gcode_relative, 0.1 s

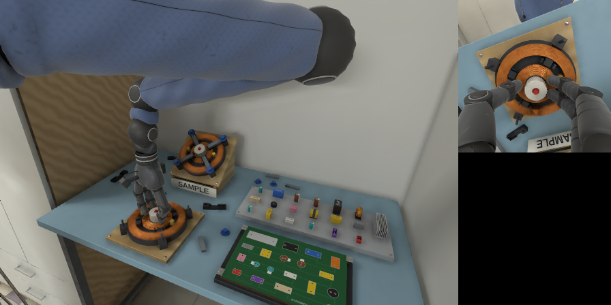R 506 -164 67, 1 0 -100, 22 98 0, 49, tips 0 -36 177, 15 34 178, -15 36 178. Base. Camera 87 -697 583, 76 48 -44, 54 -84 1

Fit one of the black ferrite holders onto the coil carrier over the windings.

G91 G1 X1.6 Y-0.1 Z2.3 A-0.2 B-0.1 C0.2 S49.5
